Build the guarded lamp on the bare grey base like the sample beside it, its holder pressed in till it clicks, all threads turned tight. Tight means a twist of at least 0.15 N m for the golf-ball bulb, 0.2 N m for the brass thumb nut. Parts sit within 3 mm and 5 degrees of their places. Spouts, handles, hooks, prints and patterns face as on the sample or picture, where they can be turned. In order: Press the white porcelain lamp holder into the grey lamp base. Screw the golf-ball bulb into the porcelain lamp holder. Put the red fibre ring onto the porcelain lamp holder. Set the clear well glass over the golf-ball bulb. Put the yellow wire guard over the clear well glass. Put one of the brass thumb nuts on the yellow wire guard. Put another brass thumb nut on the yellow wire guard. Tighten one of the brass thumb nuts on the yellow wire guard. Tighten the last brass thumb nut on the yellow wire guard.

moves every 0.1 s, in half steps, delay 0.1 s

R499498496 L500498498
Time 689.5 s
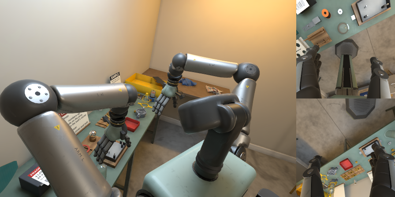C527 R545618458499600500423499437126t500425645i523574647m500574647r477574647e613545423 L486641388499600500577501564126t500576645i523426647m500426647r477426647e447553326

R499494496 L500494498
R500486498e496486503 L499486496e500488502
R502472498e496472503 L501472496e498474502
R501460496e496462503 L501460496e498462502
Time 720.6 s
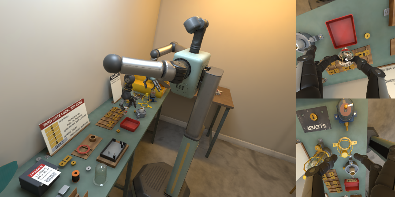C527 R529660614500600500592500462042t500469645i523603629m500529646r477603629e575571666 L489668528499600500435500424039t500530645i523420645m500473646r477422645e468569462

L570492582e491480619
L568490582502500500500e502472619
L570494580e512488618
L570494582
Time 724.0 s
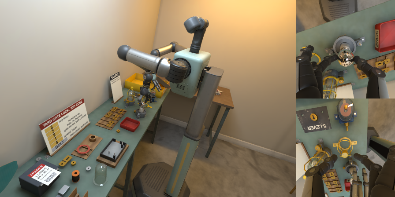C527 R529660614500600499592500462042t500469645i523603629m500529646r477603629e575571667 L519676566497600496435495424040t500530645i523415641m500472647r477415642e476568524

L500506498
L501504496
L501498496
hold
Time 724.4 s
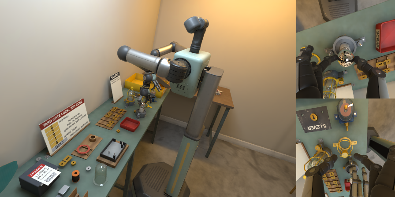C527 R529660614500600499592500462042t500469645i523603629m500529646r477603629e575571667 L519677566497600496435495424040t500530644i523415641m500472647r477414641e476569524

hold
L502498498
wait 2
L501498496500522500500i500498499m500506499r500499499
L501498496500546500500r500498499
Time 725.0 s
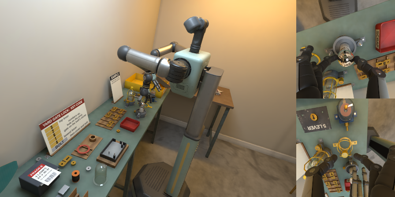C527 R529660614500600499592500462042t500469645i523603629m500529646r477603629e575571667 L519677566497600496435495424040t500530644i523415641m500472647r477414641e476569524

L502500498500566500500t500497500i500497498m500505499r500497498
L502500498500578500500i500497498r500497498
L501498496502584500500i500497498r500497498e505478503
L499498496502586500500i500497499r500497498
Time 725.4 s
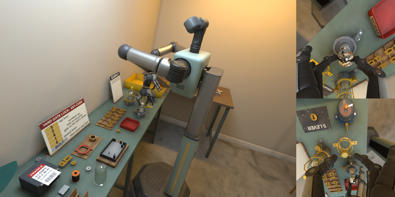C527 R529660614500600499592500462042t500469645i523603629m500529646r477603629e575571667 L519677566496600498408495461040t500530645i523412639m500472647r477412640e477567525

L499500496500586500500i500497499
L499500496500582500500t500498500r500498499
L499500496500574500500
L499498496500560500500i500499499e504484501
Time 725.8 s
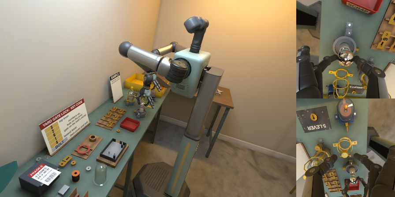C527 R530660614500600499592500462042t500469645i523603629m500529646r477603629e575571667 L519677566495600501403495524040t500529645i523408638m500471647r477409638e477563526

L500498498500536500500i500498498r500499500
hold
Li500500499
Lr500497497
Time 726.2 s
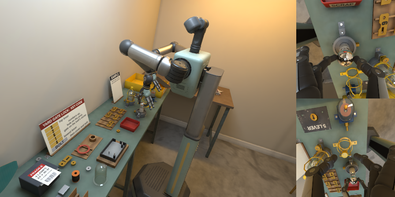C527 R530660614500600499592500462042t500469645i523603629m500529646r477603629e575571667 L519677565496600502414495551040t500529645i523407637m500471647r477407637e478560526

L500500498502504500500
L500500498502526500500
L501498496500552500500
L501498496500576502500
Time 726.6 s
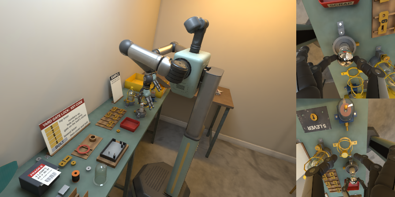C527 R529660614500600499592500462042t500469645i523603629m500529646r477603629e575571666 L519677566496600503418495557040t500529645i523408636m500471647r477408638e478560525

L500500498500594502500
L499500496500602500500e506476501
L499498496500602500500
L500498498500602500500
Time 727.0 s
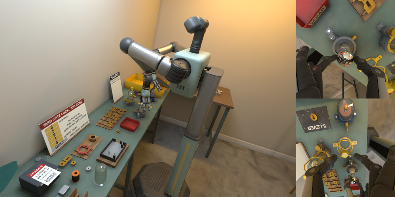C527 R529660614500600499592500462042t500469645i523603629m500529646r477603629e575571666 L519678565499600505471495596040t500529645i523408636m500471647r477408638e479556526

L500500498500604500500e497494492
L500498498500602500500e492502489
L500498498500600500500
L500500498500602500500e495504495
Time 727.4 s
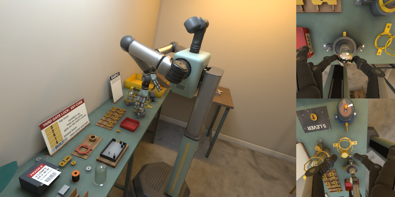C527 R529660614500600499592500462042t500469645i523603629m500529646r477603629e575571667 L519678565502600504546495589040t500530645i523408636m500471647r477408638e479554525

L500500498500602500500
L500498498500602500500e505496505
L500498498500602500500e500502502
L502500498500602500500
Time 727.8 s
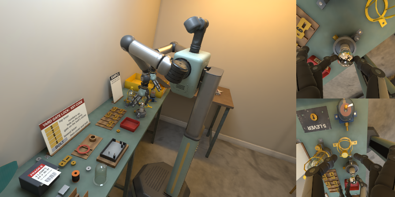C527 R529660614500600499592500462042t500469645i523603629m500529646r477603629e575571667 L519678565505600501595495532040t500530645i523408636m500472647r477408638e479553525

L502500498500600500500
L500498498500590500500
L500498498500574500500
L500498498502542500500
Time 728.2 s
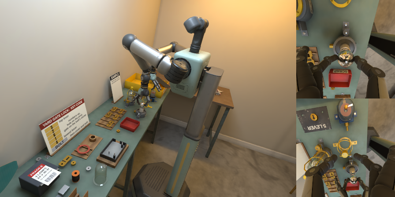C527 R529660614500600499592500462042t500469645i523603629m500529646r477603629e575571667 L519678565505600497591494460040t500530645i523408636m500472647r477408638e482551529

hold
L500498498500502502500
hold
hold
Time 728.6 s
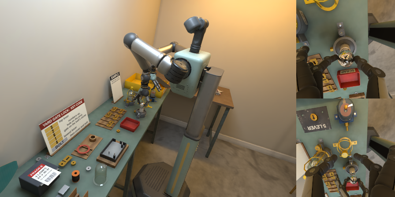C527 R529660614500600499592500462042t500469645i523603629m500529646r477603629e575571666 L519678565504600497582494443040t500531645i523408636m500473647r477408638e483550530

L502500498500496500500t500497499m500503499r500496497
L501500496500494500500t500499500m500501500r500498499
L499498496502492500500t500501500m500499500r500499500
L499498496502486500500
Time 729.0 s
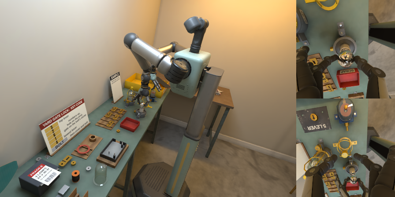C527 R529660614500600499592500462042t500469645i523603629m500529646r477603629e575571667 L519678565504600496583495445041t500531645i523408636m500472647r477407638e483550530

L501498496500468502500t500501500m500499500r500501501
L504500497501446504500t500501500m500498500
L503500495503424504500t500503500m500497500
L501498496503408504500t500504500m500496500
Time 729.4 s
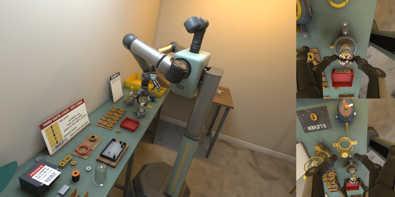C527 R529660614500600499592500462042t500469645i523603629m500529646r477603629e575571667 L519678565503600498594496467044t500532645i523408636m500471647r477408638e482552529

L501498496501402504500t500503500i500499499r500498499
L503498495499400504500t500501500i500494496r500494495e493520497
L503500495498400502500r500494495
L502500498498400502500t500499500i500495497r500492494
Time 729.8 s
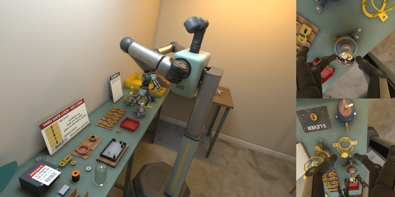C527 R529660614500600499592500462042t500469645i523603629m500529646r477603629e575571667 L519678565501600500593499538050t500535645i523406635m500467647r477407637e479556526

L500500498500400500500i500495497r500492494e490520489
L502498498500400500500i500496497r500493494
L501498496500402500500
L501500496500400500500r500497497
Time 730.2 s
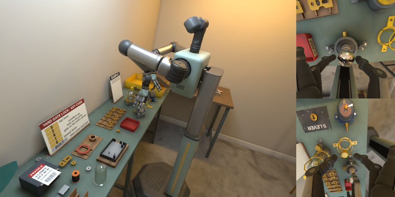C527 R529660614500600499592500462042t500469645i523603629m500529646r477603629e575571667 L519678565500600500541500591050t500535645i523399631m500467647r477400632e477561524

L502500498500400500500i500499499
L502498498500402500500r500497497e495518493
L502498498500400502500
L502500498500400502500
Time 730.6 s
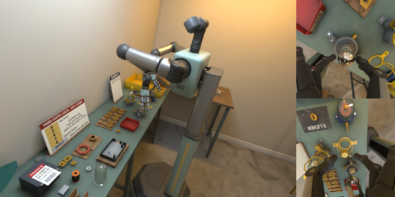C527 R529660614500600499592500462042t500469645i523603629m500529646r477603629e575571667 L519678565501600500468500595050t500535645i523398629m500467647r477400632e475566522

L502500498500402500500
L500498498500402500500
L501498496500400500500e494520491
L501500496500400500500
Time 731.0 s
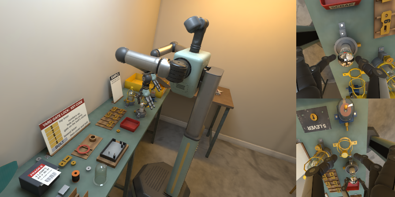C527 R529660614500600499592500462042t500469645i523603629m500529646r477603629e575570667 L519678565500600500412500547050t500535645i523398629m500467647r477400632e473572519

L502500498500400500500
L502498498500400500500e497516492
L502498498500402500500e497506494
L502498498500402500500e500492502
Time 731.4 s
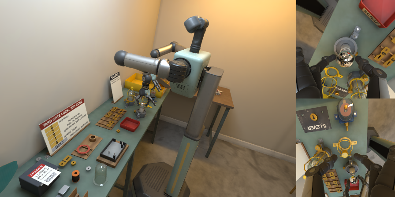C527 R529660614500600499592500462042t500469645i523603629m500529646r477603629e575571667 L519678565500600500404500473050t500535645i523398629m500467647r477400632e473576518

L502500498500400500500
L502500498500400500500e499512496
L501498496500400500500e500496500
L499498496500404500500e500486502
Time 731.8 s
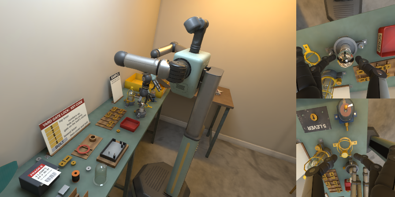C527 R529660614500600499592500462042t500469645i523603629m500529646r477603629e575571667 L519678565501600500449500414050t500535645i523398629m500467647r477400632e473577517

L502498498500412500500
L502498498500428500500
L502500498500460500500
L500500498500486500500
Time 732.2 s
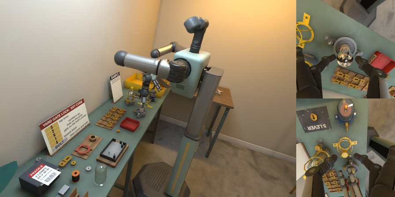C527 R529660614500600499592500462042t500469645i523603629m500529646r477603629e575571667 L519678565501600500511500401050t500535645i523398629m500467647r477400632e472577517

L502498498
hold
L502498498500502500500t500498500m500502500r500497497
L500498498500506500500t500494500m500506500
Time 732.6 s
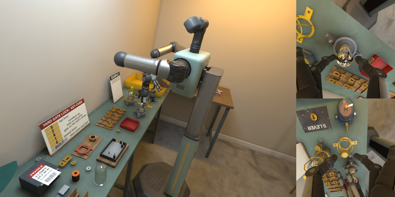C527 R529660614500600499592500462042t500469645i523603629m500529646r477603629e575571667 L519678565501600500517500401050t500535645i523398629m500467647r477400632e472577517

L500498498500512500500
L501500496500520500500t500494499m500501499
L501500496500528500500t500494499m500500499r500497497
L501498496500542500500t500494499e500488502
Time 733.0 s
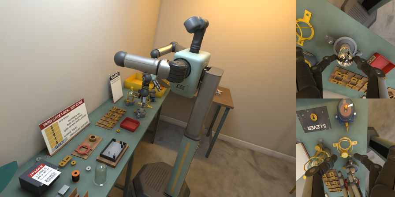C527 R529660614500600499592500462042t500469645i523603629m500529646r477603629e575571667 L519678565501600500508499400043t500530645i523398629m500469647r477400632e472577517

L499498496502558500500t500497499i500501501m500507499r500498498
L500500498502578500500i500505504r500499499
L500500498500594500500t500499500i500506505r500501500e504478510
L500500498500602500500i500506505m500506499
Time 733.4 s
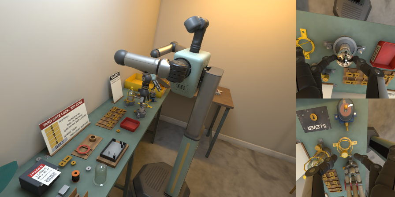C527 R529660614500600499592500462042t500469645i523603629m500529646r477603629e575570667 L519678565501600500465500406041t500528645i523399630m500469647r477402633e473574518

L500500498500604500500i500505504
L499500496500604500500e503476508
L499500496502604500500t500498499i500503502r500497498
L500500498502604500500
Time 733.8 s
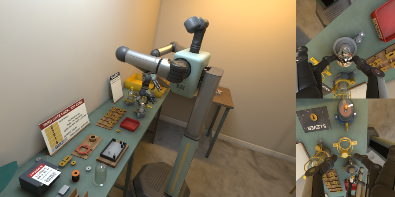C527 R529660614500600499592500462042t500469645i523603629m500529646r477603629e575571667 L518678565500600499409500458041t500528645i523405635m500470647r477406636e474569520

L500500498500604500500e511474514
L500498498500604500500
L500498498500604500500
L500500498500602500500
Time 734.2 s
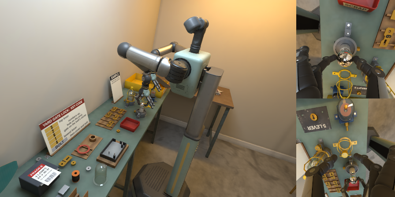C527 R529661614500600499592500462042t500469645i523603629m500529646r477603629e575571667 L518678565500600499406501535041t500528645i523407637m500470647r477404635e476563523

L500500498502602500500e512476514
L502498500502602500500
L502498500500604500500
L502498500500604500500
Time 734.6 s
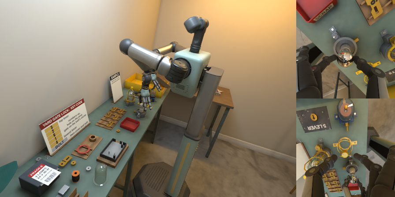C527 R529660614500600499592500462042t500469645i523603629m500529646r477603629e575571666 L519678565500600500457500590041t500529645i523407637m500470647r477404635e478558526

L502498500502604500500
L502498498502604500500e516474513
L502498498500604502500
L504498497500604502500e500498500
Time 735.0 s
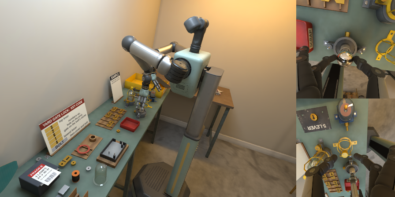C527 R529660614500600499592500462042t500469645i523603629m500529646r477603629e575571666 L519678565500600500534500594041t500529645i523407637m500470647r477404635e481553529

L504500497500604500500
L501500496500602498500e493508493
L501498496500602500500
L503500495502604500500
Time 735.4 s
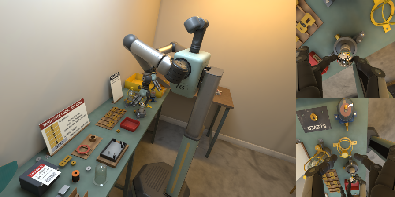C527 R529660614500600499592500462042t500469645i523603629m500529646r477603629e575571666 L519678565500600500590500543041t500529645i523407637m500470647r477404635e482553530

L503500495500602500500
L501498496500590500500
L501498496500572500500
L502500498500542500500
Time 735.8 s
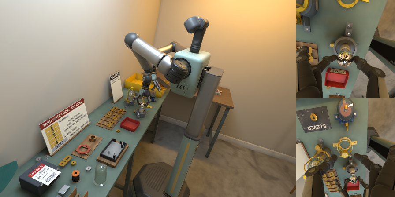C527 R530660614500600499592500462042t500469645i523603629m500529646r477603629e575571667 L519678565500600500595500470041t500529645i523407637m500470647r477404635e485549532

hold
hold
hold
L501500496500498500500t500499500m500502500
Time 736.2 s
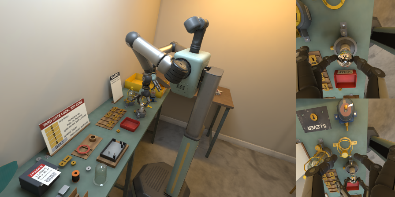C527 R529660614500600499592500462042t500469645i523603629m500529646r477603629e575571667 L519678565500600500588500453041t500529645i523407637m500470646r477404635e486548533

L501500496500494500500t500500499m500501500
L502500498502492500500t500501500m500499500
L500500498502486500500
L499498496500470500500t500502500m500499500
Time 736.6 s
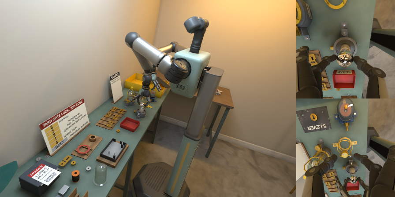C527 R529660614500600499592500462042t500469645i523603629m500529646r477603629e575571667 L519679565500600500591500458042t500529644i523407637m500469647r477404635e485548532

L499498496500450500500m500499500
L499498496500440500500t500503500m500498500
L500498498500440500500t500502500
L500500498500462500500
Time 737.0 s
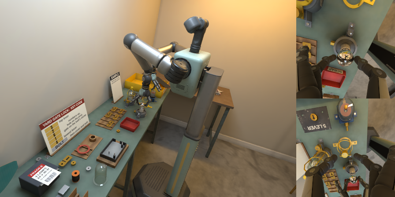C527 R529660614500600499592500462042t500469645i523603629m500529646r477603629e575571667 L519678565500600500600500494046t500532644i523407637m500468647r477404635e483551530

Lt500502500i500496497r500498498
Li500494495r500496496
Li500493494
L501498496500500500500t500499501i500493494m500502500r500493494
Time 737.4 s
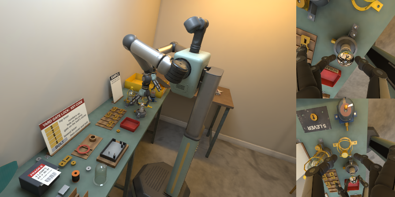C527 R529660614500600499592500462042t500469645i523603629m500529646r477603629e575571667 L519679565500600500600500505048t500533644i523403634m500467647r477404635e482552530

Lt500496501i500495496m500505500
L500498498r500494495
Lt500495500m500505500
Lt500499500m500505500
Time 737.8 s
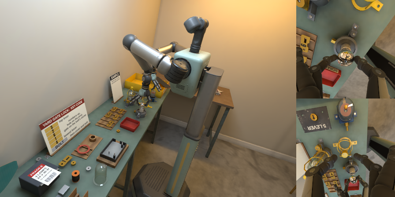C527 R529660614500600499592500462042t500469645i523603629m500529646r477603629e575571667 L519678565501600500600499505042t500531645i523397629m500471647r477398630e482552529

Lt500497499i500501501m500505499
Lt500492498i500504503m500511497r500502502
Lt500488497i500506505m500516495r500506505
Li500506505m500516495r500508507
L502498498500508500500t500488497i500506505m500516495r500507506
L502498498500516500500i500506505r500506505e498506498
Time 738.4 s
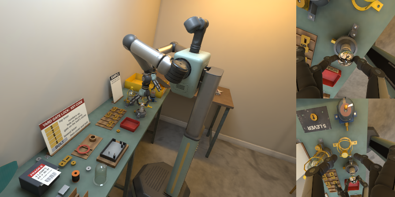C527 R529660614500600499592500462042t500469645i523603629m500529646r477603629e575571667 L519678565501600500600499505039t500529645i523402633m500473646r477402633e482552529

L502498498500520502500i500507505r500506504e488516490
L502498498502522500500i500507504r500505503
L501498496500522500500i500507504r500503502
L502498498500520500500i500507504r500505503
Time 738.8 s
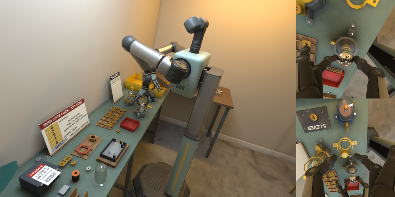C527 R529660614500600499592500462042t500469645i523603629m500529646r477603629e575571667 L519678565500600500600500491039t500529645i523410639m500473646r477410639e481554528

L502498498500514500500i500507504r500506503
L502498498500510500500i500507504r500504502
L501498496500508500500i500506503r500504502
L501498496500508500500r500505502
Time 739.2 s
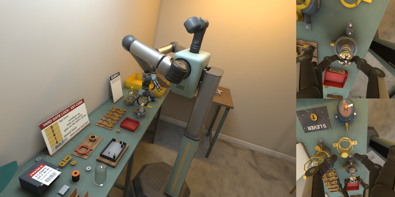C527 R529660614500600499592500462042t500469645i523603629m500529646r477603629e575571667 L519678565500600500598500481039t500529645i523418643m500473646r477416642e481553529

L502498498500508500500
L502498498500508500500
L502498498502508500500i500501500r500503501
L502498498502508500500
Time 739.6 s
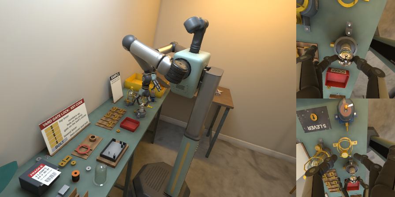C527 R529660614500600499592500462042t500469645i523603629m500529646r477603629e575571667 L519678565500600500597500476039t500529645i523421645m500473646r477421644e481553529

L502498498500510500500
L502498498500510500500
L502498498500508500500
L502498498500508500500
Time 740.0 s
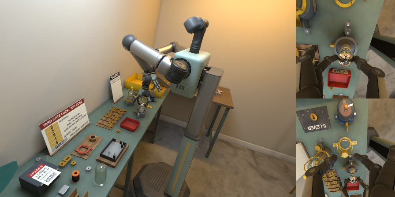C527 R529660614500600499592500462042t500469645i523603629m500529646r477603629e575571667 L519678565500600500596500471039t500529645i523422645m500473646r477422645e482553529

hold
hold
Lt500491498m500513497
L502496498t500497499m500504499
L502494498t500501500m500499500
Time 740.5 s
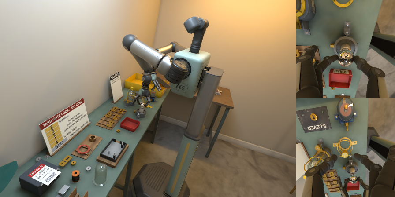C527 R529660614500600499592500462042t500469645i523603629m500529646r477603629e575571667 L519678565500600500595500468039t500529645i523422645m500473646r477422645e482552529

L502494498
L500488498t500501500
L497482494500498500500t500502500m500499500
L488478478500486500500t500504500i500498499m500497500r500498499
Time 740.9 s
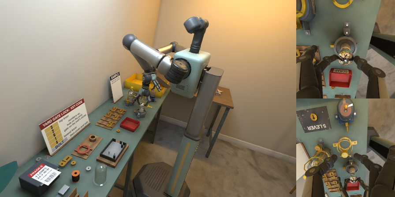C527 R529660614500600499592500462042t500469645i523603629m500529646r477603629e575571667 L519677565501600500595499467042t500530645i523422645m500471647r477423645e482551529

L474478456500470500500t500507500i500491495m500494500r500491495
L458484432500450500500t500510500i500486493m500491500r500486493e456502418
L445490414500436500500t500511500i500482489m500489500r500482490e442522386
L441494404500430500500t500512500i500486491m500488500e443542364
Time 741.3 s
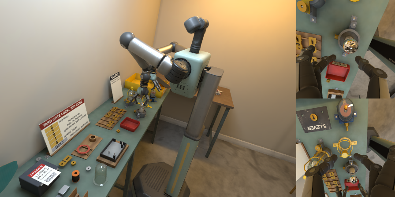C527 R530660614500600499592500462042t500469645i523603629m500529646r477603629e575571666 L513673557500600500599500489052t500536645i523415641m500466646r477415641e476549518

L439496403500430500500t500513500i500489492m500487500r500490492e455552353
L440498405498432500500t500512500i500493495m500489500r500494495e471552351
L441500404498430500500i500496497e487540350
L442500406498430500500e504540355
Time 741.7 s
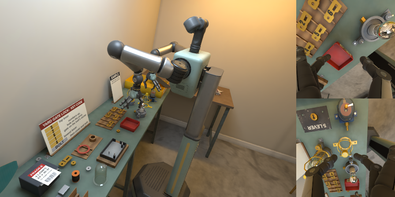C527 R529660614500600499592500462042t500469645i523603629m500529646r477603629e575571667 L500672536500600500591500541080t500549645i523399631m500452647r477402633e467559485

L440500407498430502500r500497497e519538359
L440502407498430502500e530524373
L440504407498432500500e538512386
L440504409500432500500r500497497e545508395
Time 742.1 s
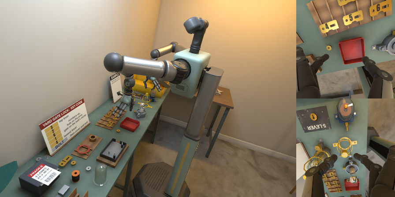C527 R529660614500600499592500462042t500469645i523603629m500529646r477603629e576571667 L487672516500600500557500582087t500553645i523398630m500448647r477399631e471566454

L442506410500432502500
L442506410498430502500
L440508409498430500500e551528427
L440508409498432500500
